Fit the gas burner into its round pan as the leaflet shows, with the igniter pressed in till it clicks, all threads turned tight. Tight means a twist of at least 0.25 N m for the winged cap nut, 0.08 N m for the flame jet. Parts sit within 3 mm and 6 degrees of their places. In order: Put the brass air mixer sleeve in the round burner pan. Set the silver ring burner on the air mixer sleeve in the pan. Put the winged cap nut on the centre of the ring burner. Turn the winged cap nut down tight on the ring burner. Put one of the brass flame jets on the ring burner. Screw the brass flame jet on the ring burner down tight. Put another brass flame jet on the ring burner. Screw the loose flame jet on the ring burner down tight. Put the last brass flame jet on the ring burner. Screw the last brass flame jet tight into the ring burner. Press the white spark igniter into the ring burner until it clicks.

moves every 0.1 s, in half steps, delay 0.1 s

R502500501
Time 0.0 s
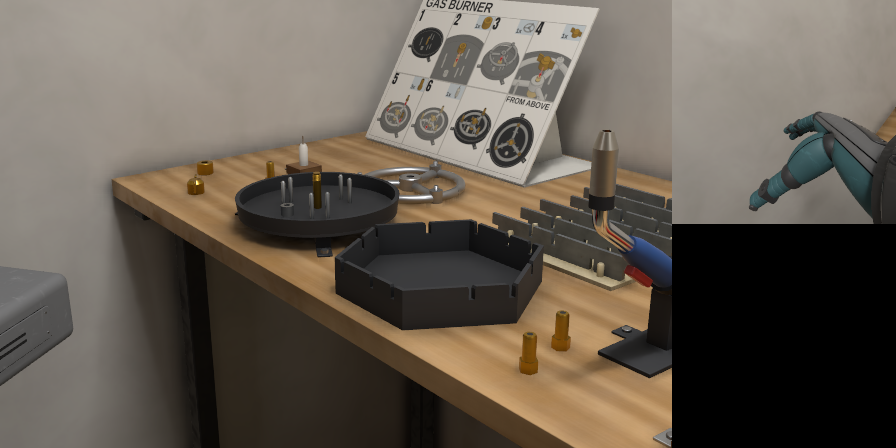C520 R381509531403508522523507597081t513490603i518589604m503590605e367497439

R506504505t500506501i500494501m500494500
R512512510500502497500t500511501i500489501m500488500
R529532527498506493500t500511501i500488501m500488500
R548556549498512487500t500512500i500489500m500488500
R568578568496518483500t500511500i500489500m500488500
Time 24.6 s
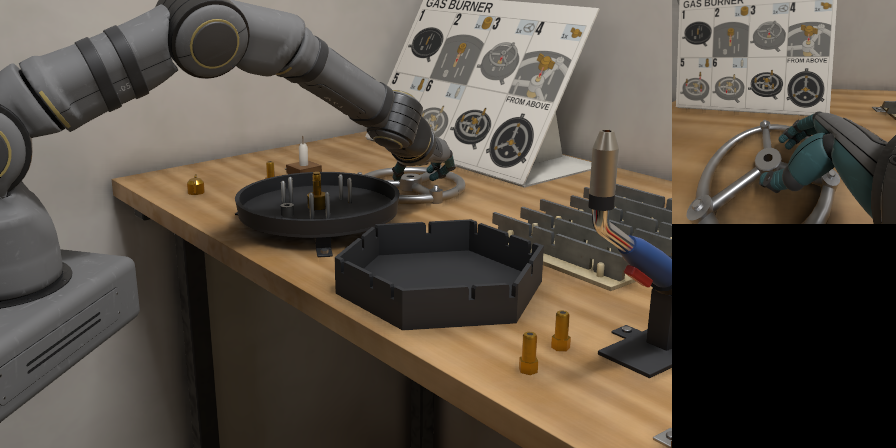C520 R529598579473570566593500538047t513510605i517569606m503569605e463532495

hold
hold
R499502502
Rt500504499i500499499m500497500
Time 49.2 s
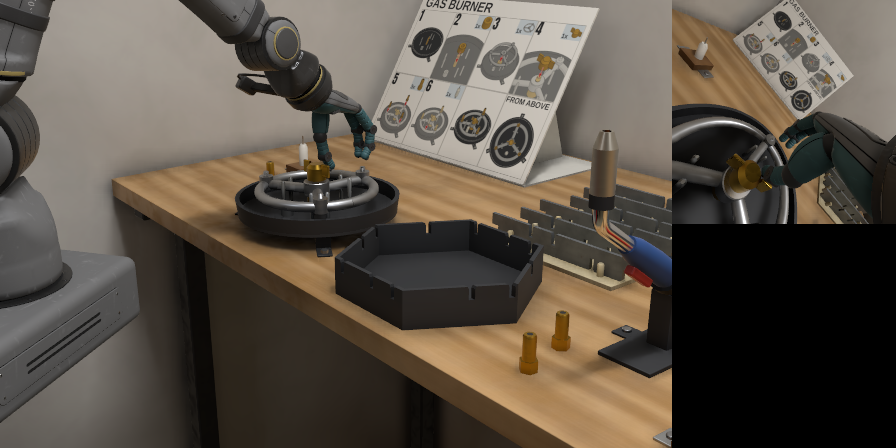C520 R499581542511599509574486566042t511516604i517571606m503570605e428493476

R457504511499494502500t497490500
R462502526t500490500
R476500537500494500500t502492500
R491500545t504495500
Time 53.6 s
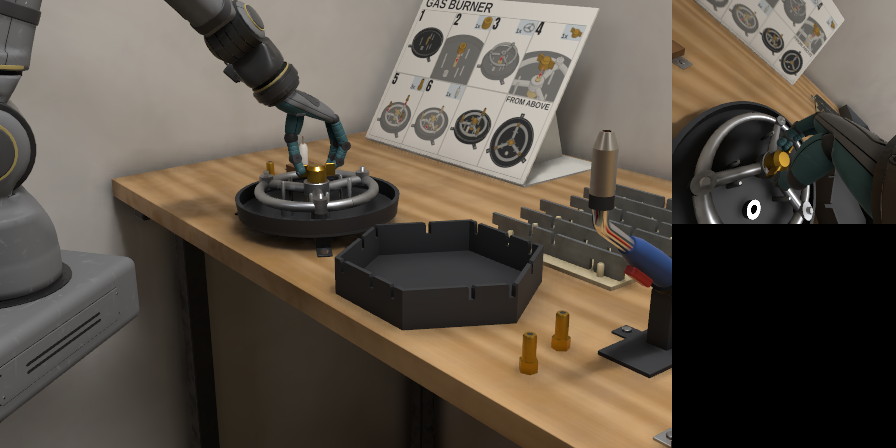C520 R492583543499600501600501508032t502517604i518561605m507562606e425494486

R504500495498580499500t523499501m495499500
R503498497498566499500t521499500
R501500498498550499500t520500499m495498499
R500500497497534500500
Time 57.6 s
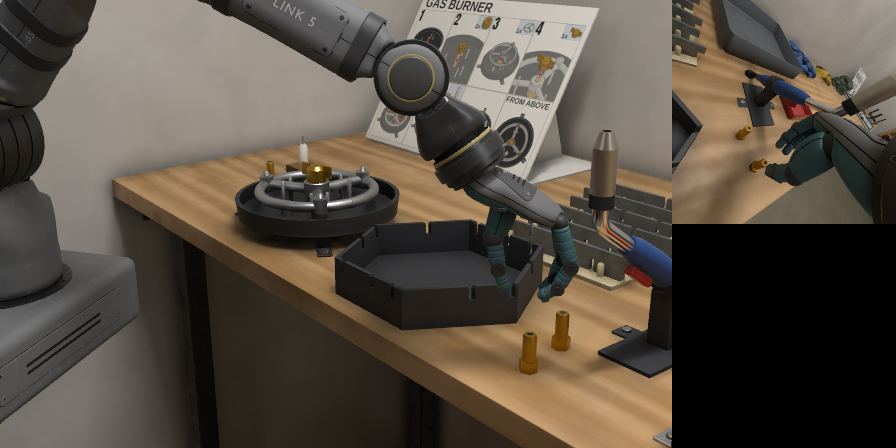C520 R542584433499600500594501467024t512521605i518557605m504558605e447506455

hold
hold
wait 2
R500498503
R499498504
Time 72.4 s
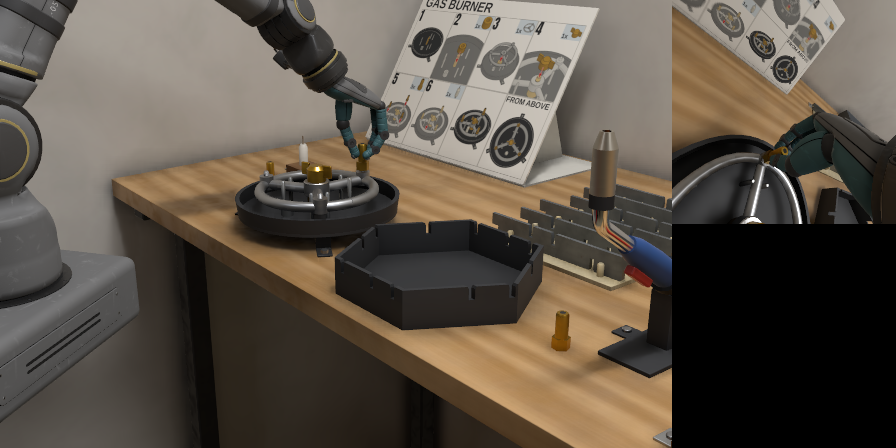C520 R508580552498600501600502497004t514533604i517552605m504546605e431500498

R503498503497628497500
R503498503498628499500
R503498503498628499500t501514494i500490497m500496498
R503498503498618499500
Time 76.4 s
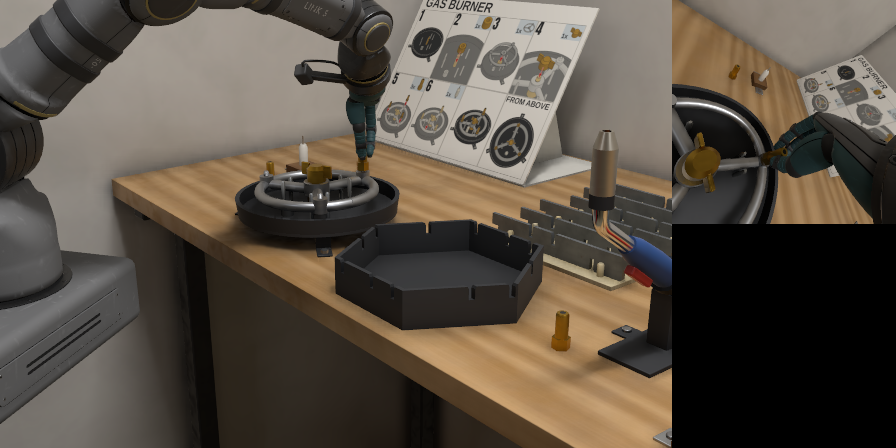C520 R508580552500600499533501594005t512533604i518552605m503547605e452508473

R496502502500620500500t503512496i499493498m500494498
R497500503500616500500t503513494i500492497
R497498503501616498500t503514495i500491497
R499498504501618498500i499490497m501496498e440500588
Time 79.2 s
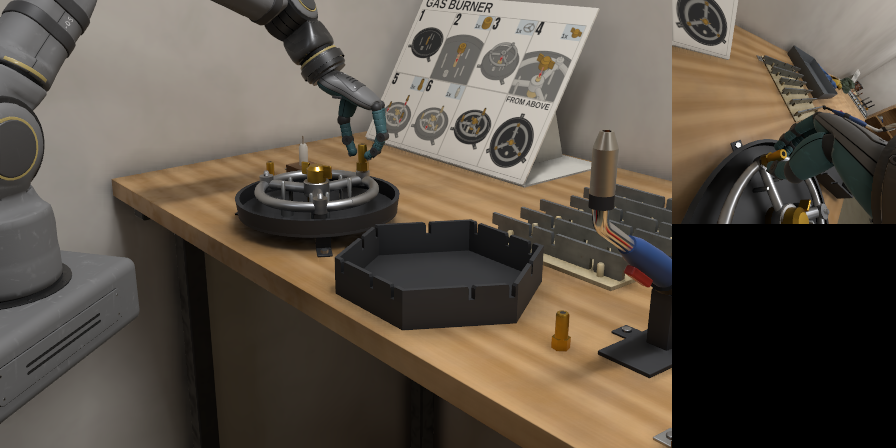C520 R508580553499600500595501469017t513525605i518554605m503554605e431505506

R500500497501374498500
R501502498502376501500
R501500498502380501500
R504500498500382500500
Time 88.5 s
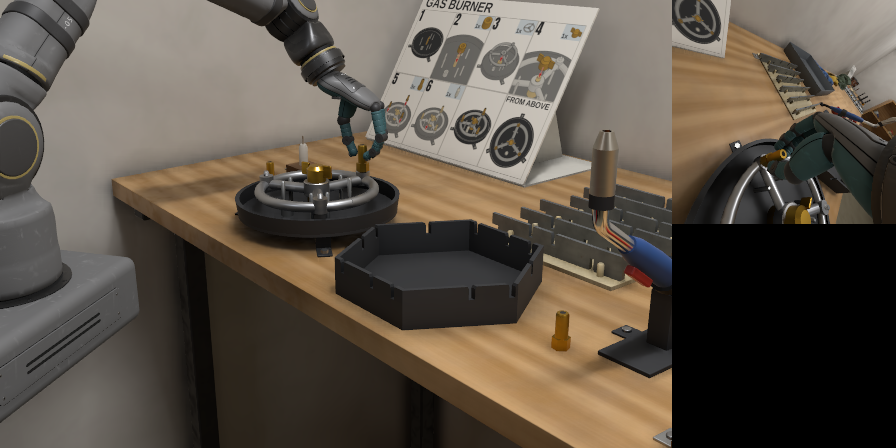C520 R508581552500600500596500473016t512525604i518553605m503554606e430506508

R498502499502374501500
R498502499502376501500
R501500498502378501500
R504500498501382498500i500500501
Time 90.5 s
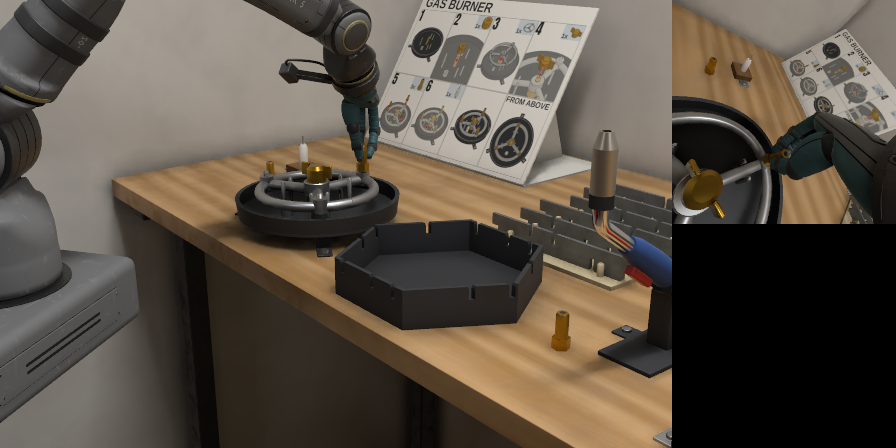C520 R508581552499600499561502579004t511531604i519547605m503548605e445503479

R500500497501616498500
R500500497501616498500
R500498497501620498500
R501498498501624498500e464522585
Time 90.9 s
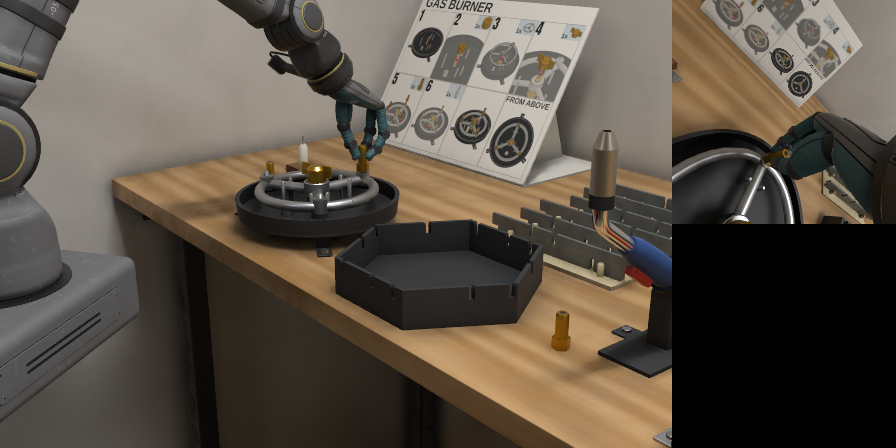C520 R508581553498600500598501522004t511532604i519547606m503549606e431499496

R501498498500628497500t505512495i498488495m501492496
R501498498500628497500
R501498498498628499500
R500498497498628499500
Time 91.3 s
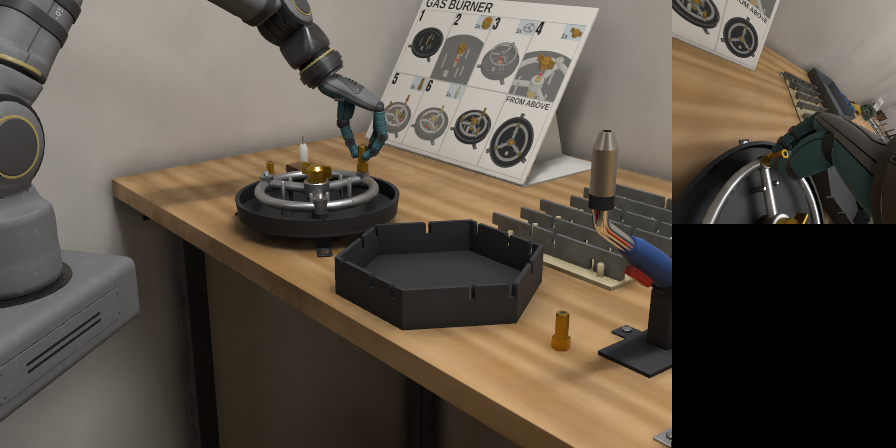C520 R508581553499600501590501457004t512531604i519547606m503547605e430507510

R498500499498624499500
R497500500498608499500
R497498500500586500500t502510497i499492497m500496499
R497498500500556500500t500503499i500498499m500499499
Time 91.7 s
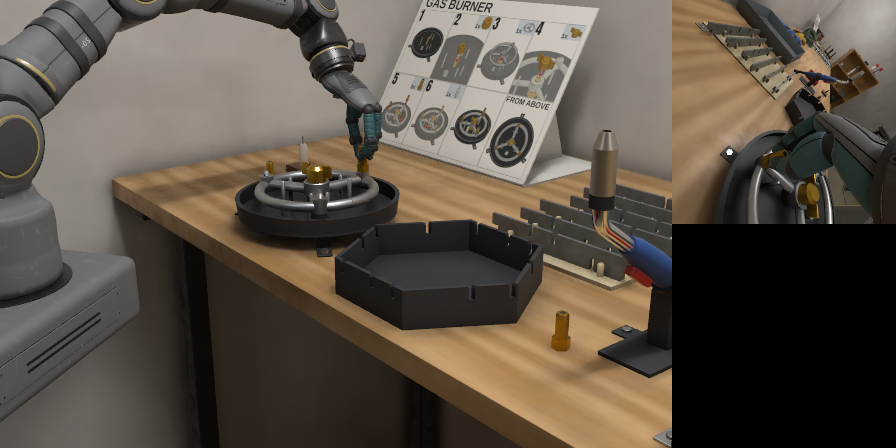C520 R509581553500600501540500408005t513530604i519547606m503547605e439525520

R497498500499532502500t500499500i500501500m500501500
Rt500498500i500501500m500501500
Rt500498500i499501500m500502500
Rt500497500i499502500m500502500
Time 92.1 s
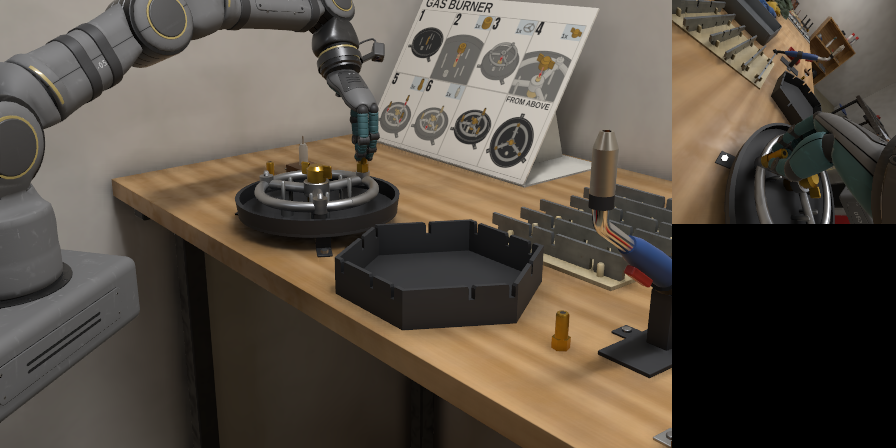C520 R508581553500600500531500405009t513528604i519550606m503549605e443532521

Rt500494500i499507499m500507500
Ri499508499
R500500500m500505500
R500500500501492498500i500502500
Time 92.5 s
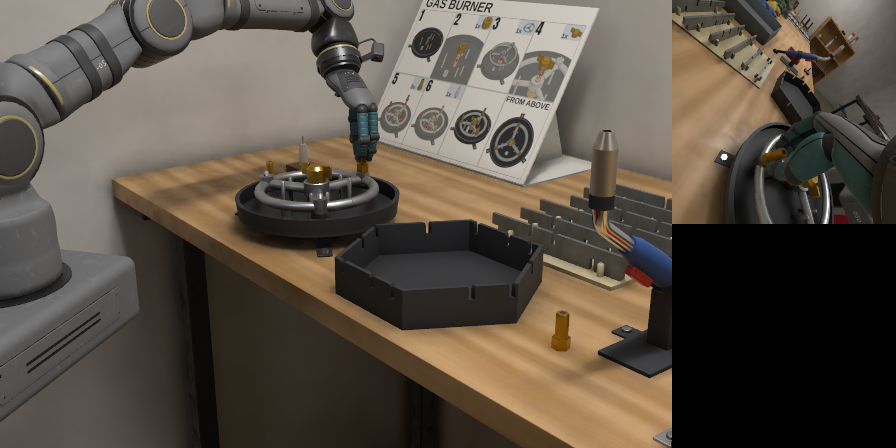C520 R508581553500600500531500405022t513523604i518558605m503556605e443532521

R500500500501474498500i500499500
R501502498500450500500
R500506497500422500500
R500510497500400500500e447398455
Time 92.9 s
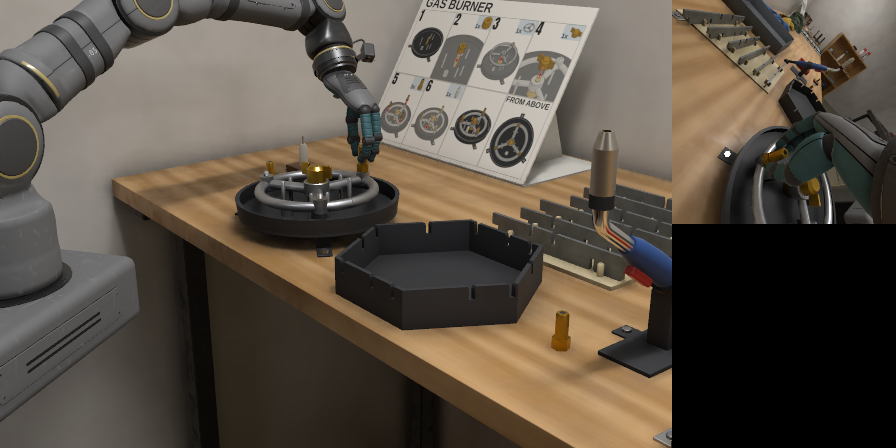C520 R509582553500600500560500420022t513522604i518557605m503556605e437522519

R498512499500388500500
R498514499500384500500
R498514499500384500500
R498514499500384500500
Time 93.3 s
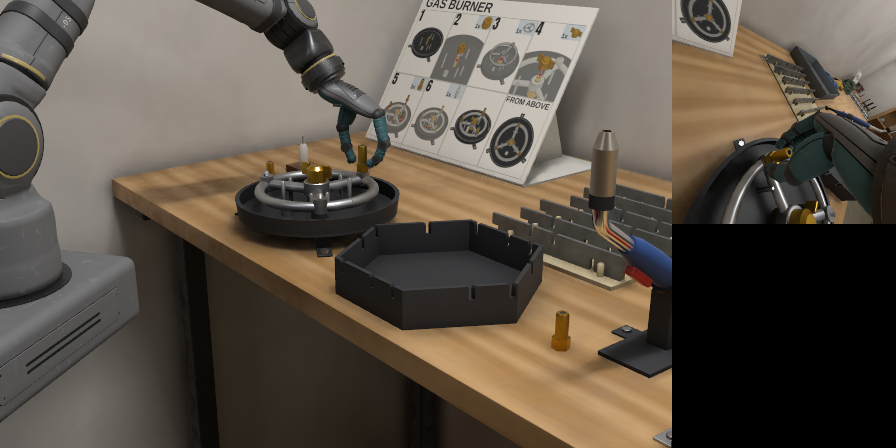C520 R508584553500600500597500477022t513522604i518557605m503556605e430506509

R498510499502384501500
R499506502502386501500t500503500i500496500m500495500
R500502500502390501500
R501500498501396498500t500503501i500495500m500495500
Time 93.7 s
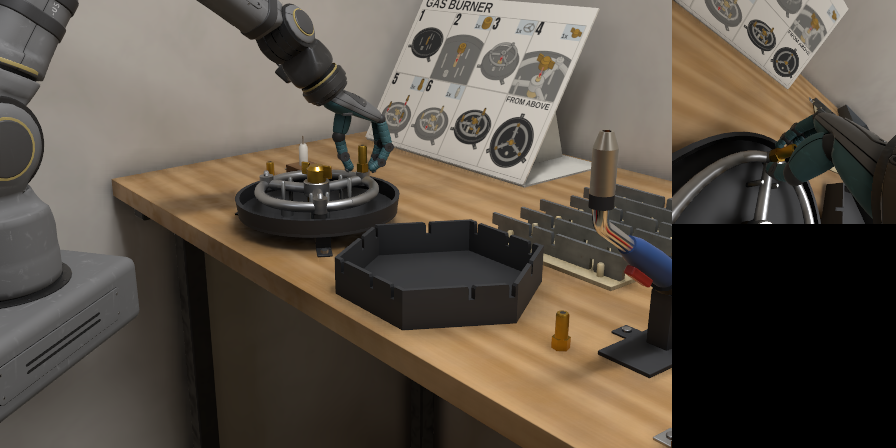C520 R508585553499600499593502536017t513524604i518554605m503553605e433500496

R503498500503408500500t500503501i500499500m500499500
R503496500503424500500t500504501i500500499
R502494501503448500500t500505500i500500499m500501500
R502496501503474500500t500506500
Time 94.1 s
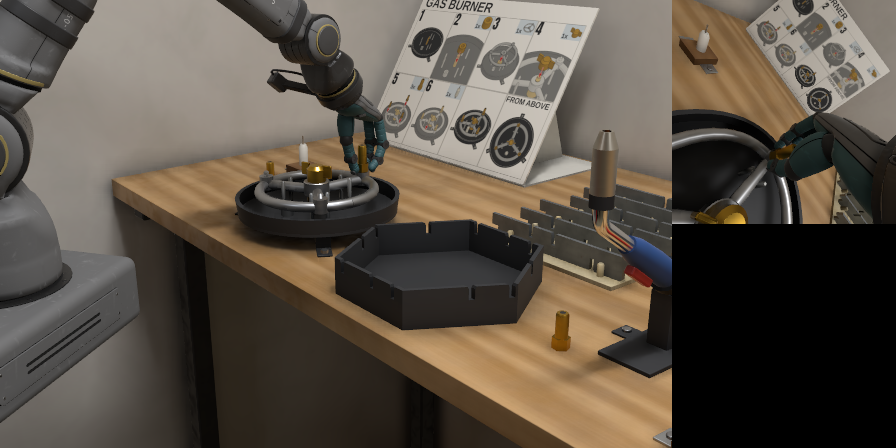C520 R508585552500600499566501575013t513528605i518555605m503552606e443502483

R500498500502510501500t500503499m500499499
R500502500502542501500t501512496i500493499m501495498
R499502502499570502500t502521491i499487496m501492497
R500500503500588500500t503526487i499483493m501491496e433490588
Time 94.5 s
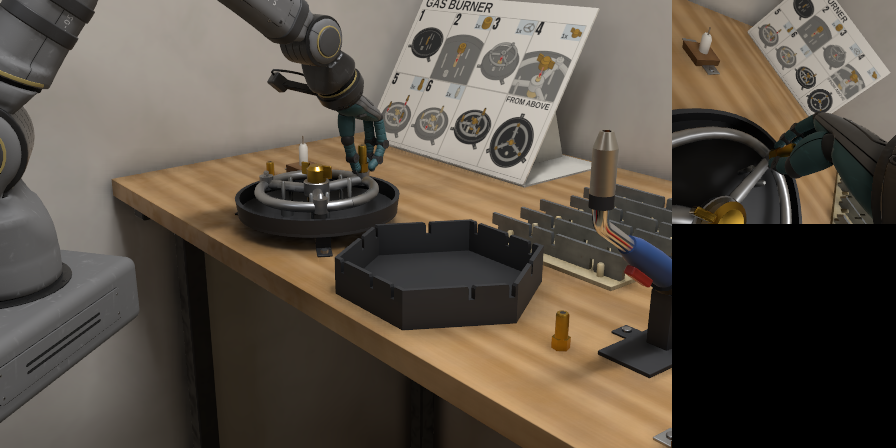C520 R508586552499600500577501564009t513531604i518554605m504551605e439501488

R502498504500604500500
R503498503500616497500t504525488m500491496
R504496501500626497500i499484494m500491497
R504496501498630496500t505525488
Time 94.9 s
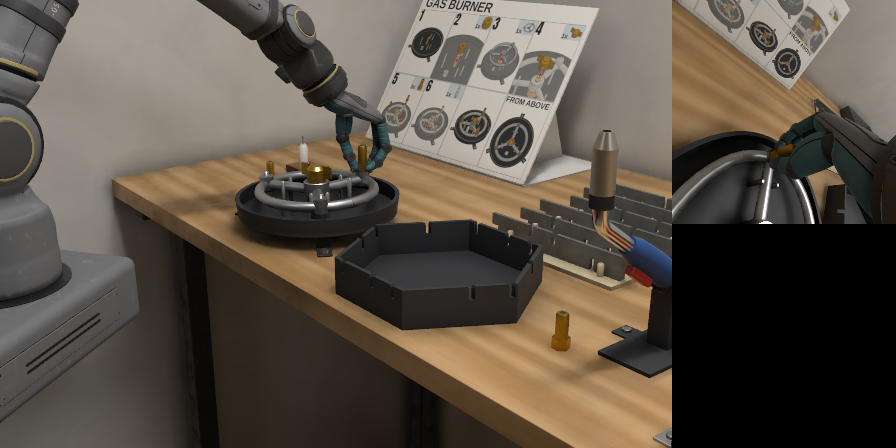C520 R508586553498600500600502504008t512531604i518553604m504550604e430502503

R506496500500630497500
R506496500498630499500
R506496500498618499500
R503498500498602499500
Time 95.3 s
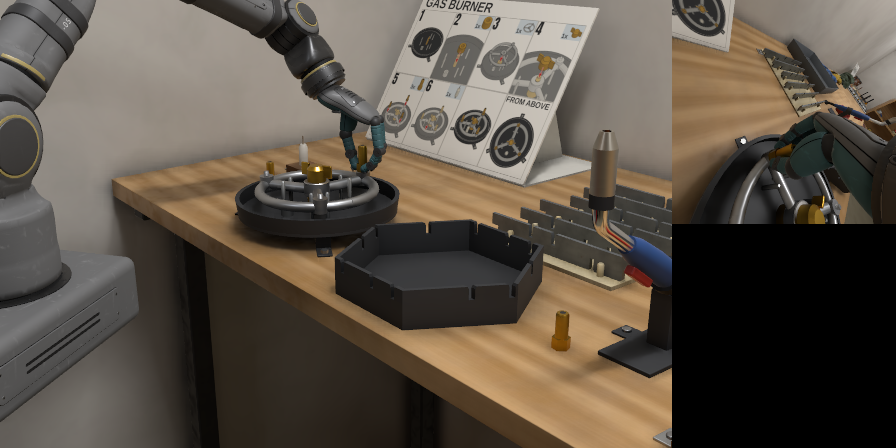C520 R508585553499600501575501434008t511530604i518552604m504550605e432515517

R501498498498574499500t507527487i499486494
R500498497500546500500
R500498497500522500500
Rt510526488i499487495m500491496
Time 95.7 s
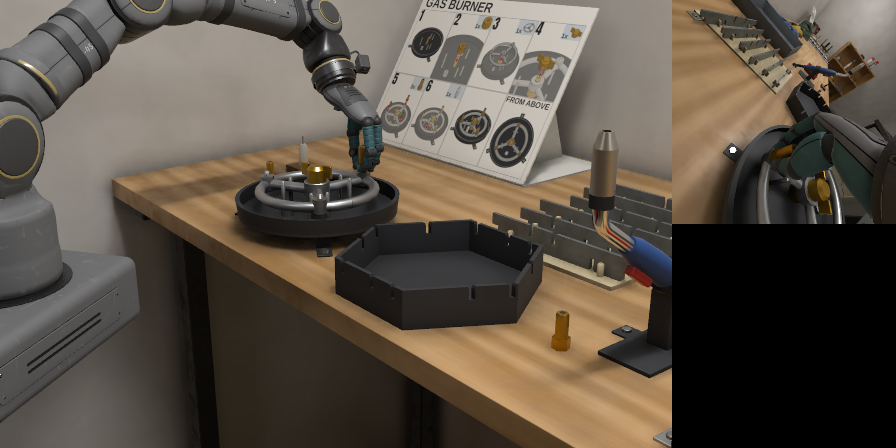C520 R509585553500600500548500412008t509531604i518551604m504550605e437525521

R500498497500504500500
hold
Rt511527487
Rt511525488m500492496
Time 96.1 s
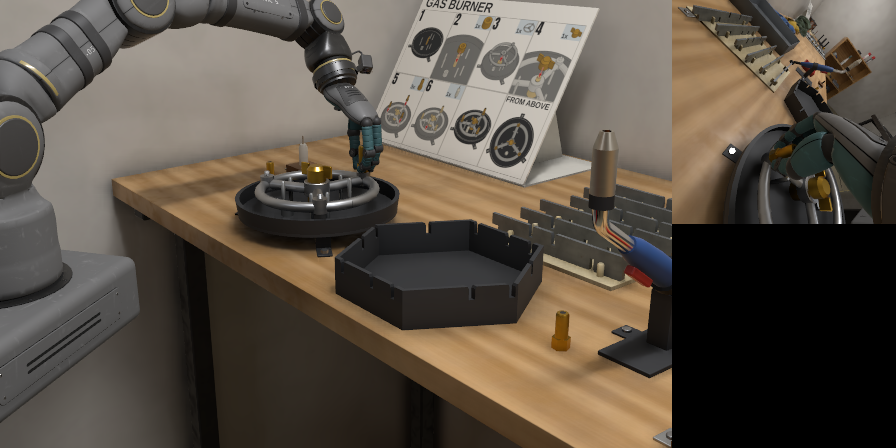C520 R509585553500600500547500412008t509531604i518552604m503550605e438525521

R500498497500488500500t505513496i500494498m500496499
R500496497500470500500t499500500i500499500m501500500
R498496499500464500500t500499500i500501500m501501500
R498498499t500499500i499502500m500502500
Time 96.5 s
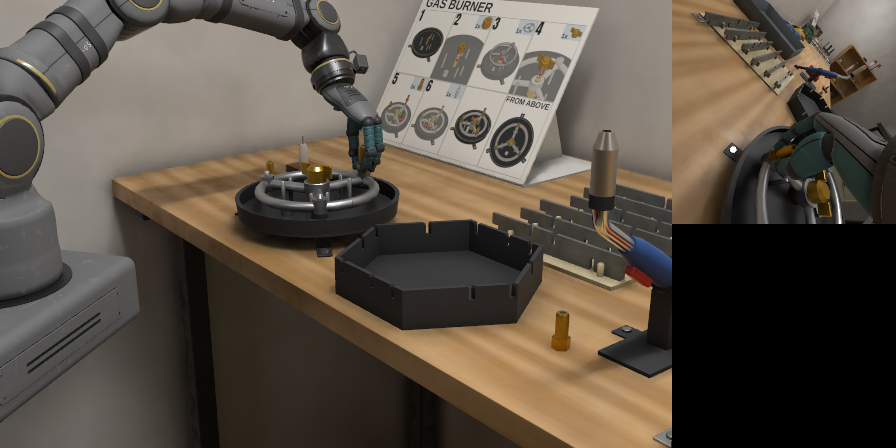C520 R509585553500600500558500418011t509528605i518553605m504551605e435521520

Rt500499500i500502500m500503500
Rt500498499i500503500m500504500
Rt501493499i500505500m500504500
Rt502494500m500503500
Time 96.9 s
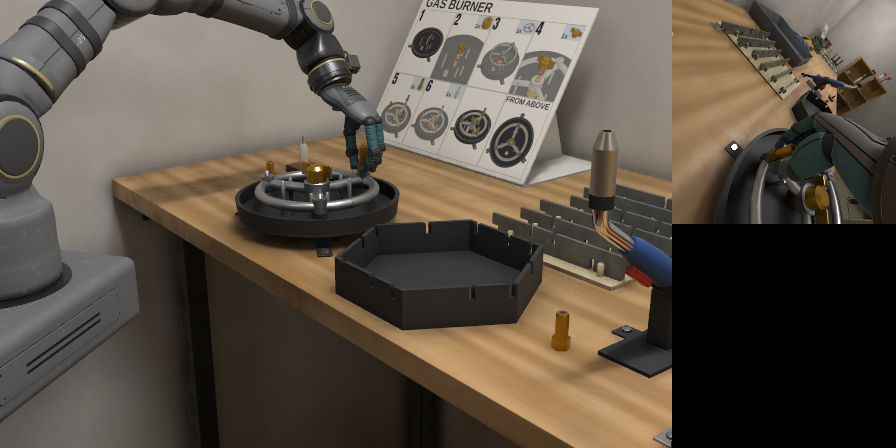C520 R508585553500600500561500421017t509526604i518557605m503555605e434520520

R500498500500490500500t503495500i500504500m500503500
R500498500500464500500t502495500i500505500m500505500
R500498500500446500500i500502500e481452470
R498500499500456500500
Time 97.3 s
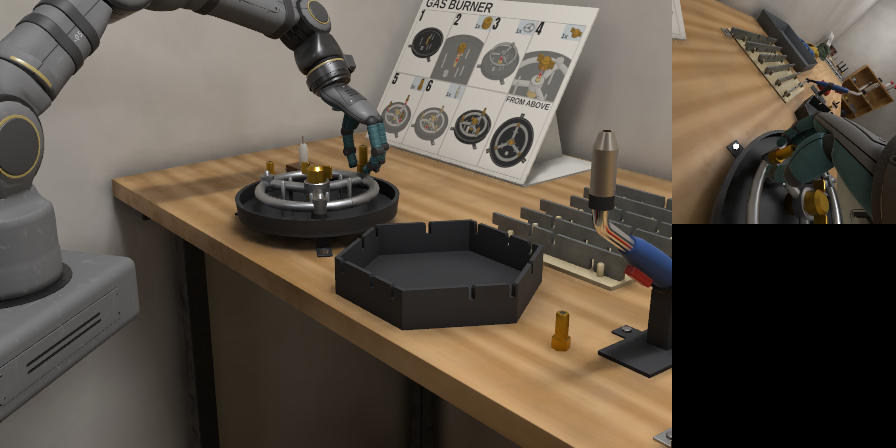C520 R508585553500600500573500432029t512519604i518562605m503560605e432516517

hold
hold
hold
R500488500
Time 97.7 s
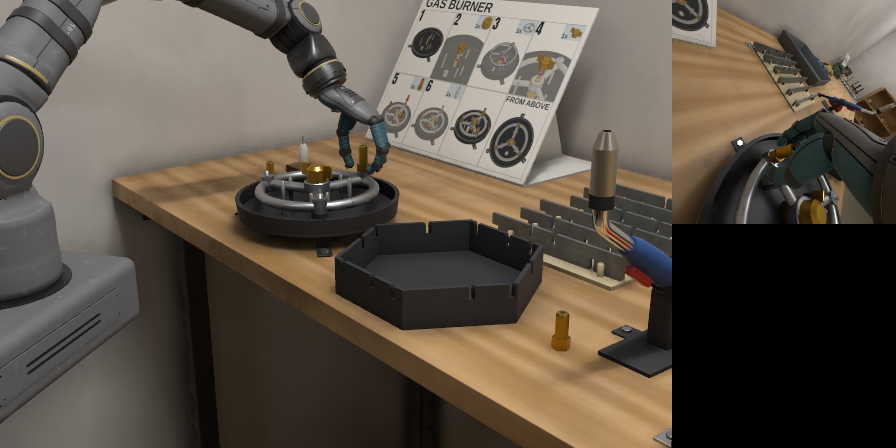C520 R508585553500600500580500440030t512518604i518561605m503561605e431513515

R500476500
R500448500
R499428502500498500500t501502500i500499500m500498500
R492424509500494500500t501503500i500497500m500497500
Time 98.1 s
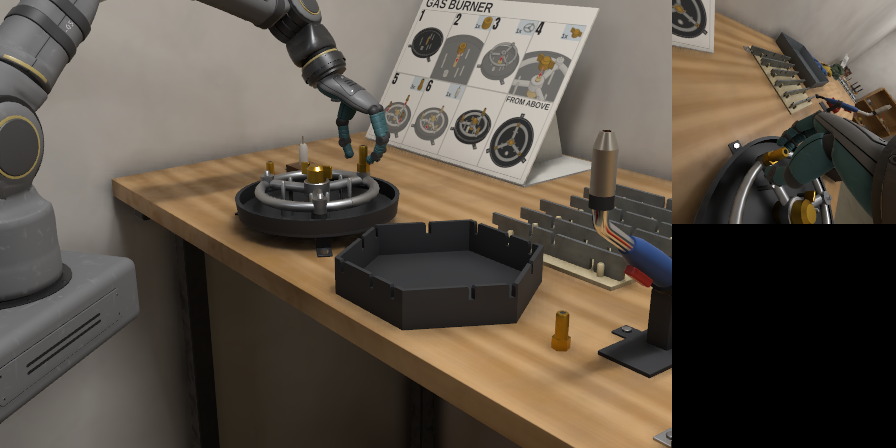C520 R508576553500600500580500440029t512519604i518561605m503560605e431511514

R481438523500486500500t501500500i500501500m500501500
R457464547499472502500t501506499i500497499m500498499
R433484572500456500500t500501500i500499500m500499500
R412496594500444500500t500503500i500498500
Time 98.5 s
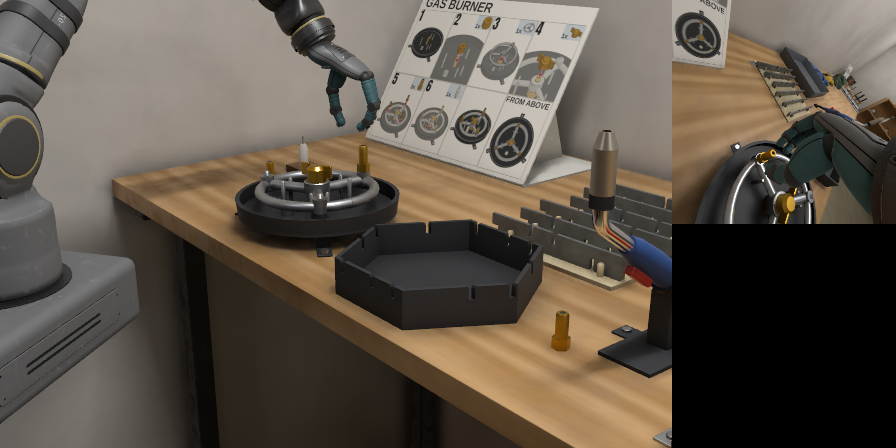C520 R500570562500600500590500456024t513522604i518559604m503558605e427508512

R403504604500436500500t501512497i500492499m500496499
R399520609500434500500t502522492i499486496m500492497
R399540609500434500500t499498501i500502501m500500501
R405560603500438500500t499488503i500506502
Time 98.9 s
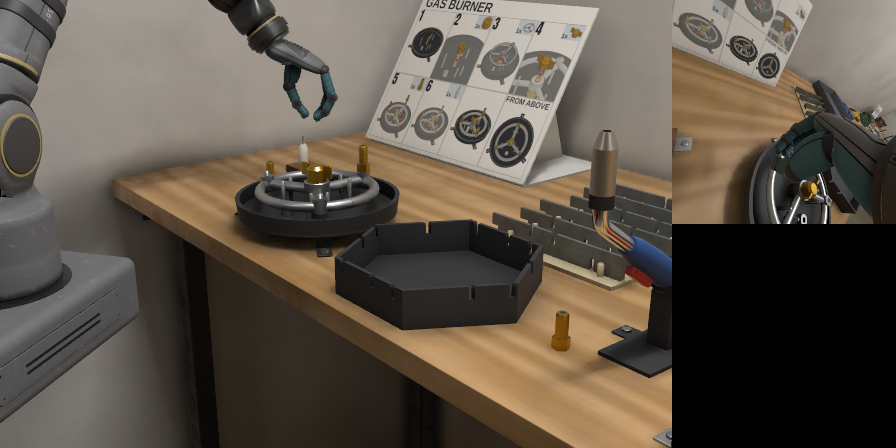C520 R485573578500600500599500489003t514536600i517550603m503553603e420506513

R415570590500444500500
R439560566502458501500m500502500
R462540539502474501500t500497501
R483518517502488501500
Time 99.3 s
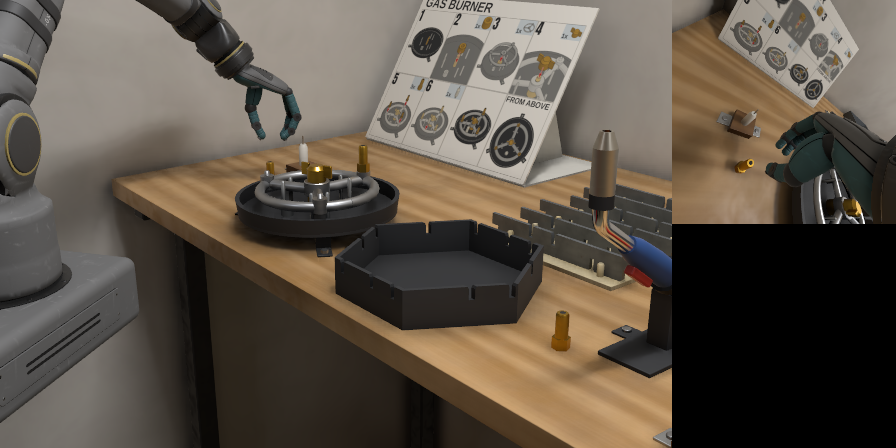C520 R473583591500600500599500517023t513521604i517557605m503557605e418509517

R495506506
hold
hold
hold
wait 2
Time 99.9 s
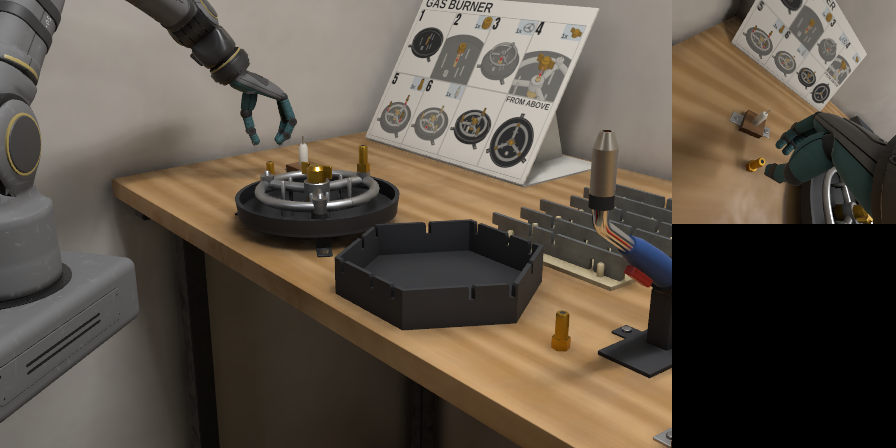C520 R472584592500600500598500518024t513521605i517557605m503558605e417509517

hold
R503500500
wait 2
R501498498
hold
R501500498
R503506500
R503514500
R503528500
